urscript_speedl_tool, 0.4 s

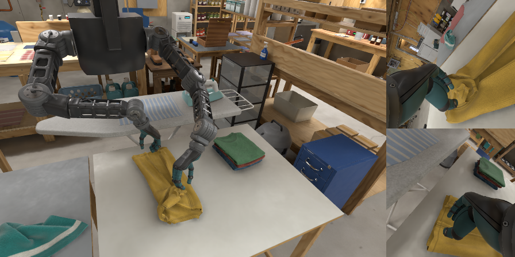R -182 679 805, -29 95 -12, 88 31 36, 27, tips 15 25 124, 21 68 125, 4 68 125, -13 68 122. L 2 666 583, 12 93 -35, 83 10 55, 27, tips 15 -26 124, 21 -67 125, 4 -68 125, -13 -68 122. Base. Camera 740, 3 57 82, 100 -5 0

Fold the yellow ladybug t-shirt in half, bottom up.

speedl(in_tool([-0.004, -0.035, -0.069, -0.21, 0.05, 0.35]), a=5) # right
rq_move(181) # right
set_thumb([0.000, 0.000, 0.000]) # right
set_index([0.000, 0.000, 0.000]) # right
set_middle([0.000, 0.000, 0.000]) # right
set_ring([0.000, 0.000, 0.000]) # right
speedl(in_tool([0.000, 0.032, -0.086, -0.09, 0.14, -0.30]), a=5) # left
rq_move(183) # left
set_thumb([0.000, 0.000, 0.000]) # left
set_index([0.000, 0.000, 0.000]) # left
set_middle([0.000, 0.000, 0.000]) # left
set_ring([0.000, 0.000, 0.000]) # left
set_base([0.000, 0.000, 0.000])
